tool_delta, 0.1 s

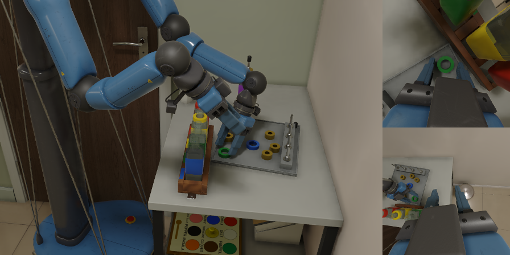R 116 516 828, 66 74 8, 12 0 -99, 42. L 129 769 1085, -35 91 -24, -58 0 82, 55. Base. Camera 807, 1 54 84, 100 -2 0

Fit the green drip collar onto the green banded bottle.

R500500500 L496500508 B500500500
